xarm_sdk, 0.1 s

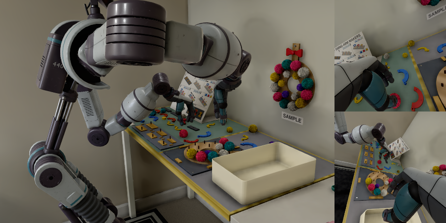R 440 -381 259, 0 1 -100, 50 86 0, 49, tips 21 23 153, 33 93 154, 9 93 154. L 547 76 97, 7 -4 -100, -95 -31 -6, 37, tips 21 -29 153, 34 -87 154, 9 -86 155. Base. Camera -213 -1273 620, 42 86 -29, 89 -45 -5
right.set_servo_cartesian([439.9, -380.6, 259.4, 179.9, -0.3, 149.8])
right.set_gripper_position(353)
right.move_thumb(21.3, 23.3, 152.8)
right.move_index(33.2, 93.1, 154.2)
right.move_middle(8.8, 93.1, 154.4)
left.set_servo_cartesian([546.7, 75.6, 97.0, -176.6, -3.3, -72.2])
left.set_gripper_position(262)
left.move_thumb(21.4, -29.4, 153.3)
left.move_index(33.6, -86.5, 154.4)
left.move_middle(9.3, -86.4, 154.7)
base.move(0.0, 0.0, 0.0)

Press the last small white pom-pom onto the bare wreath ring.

right.set_servo_cartesian([439.9, -380.6, 259.6, 179.9, -0.3, 149.8])
right.set_gripper_position(351)
right.move_thumb(21.8, 23.7, 152.8)
right.move_index(33.2, 92.4, 154.2)
right.move_middle(8.8, 92.3, 154.4)
left.set_servo_cartesian([570.0, 126.4, 97.0, -175.8, -3.7, -71.4])
left.set_gripper_position(261)
left.move_thumb(21.6, -29.4, 153.4)
left.move_index(33.6, -86.7, 154.3)
left.move_middle(9.3, -85.6, 154.1)
base.move(0.2, 0.1, 0.0)
